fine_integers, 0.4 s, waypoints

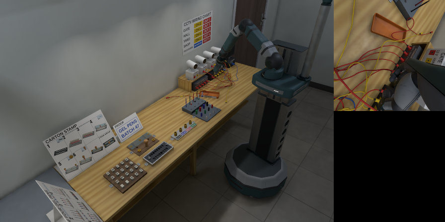R -71 -574 148, -65 -26 -71, 76 -27 -59, 14, tips 17 27 107, 17 68 108, 6 43 74. Base. Camera 1562 763 1243, -48 -65 -59, -77 63 -6
-7128,-57362,14847,-20863,-17322,10545,1354,1735,2677,10674,1717,6755,10761,577,4308,7399,0,0,0

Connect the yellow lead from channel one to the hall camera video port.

-763,-48222,12175,-25440,-12904,8878,1395,1733,2686,10673,1684,6783,10737,569,4313,7417,-1,0,2
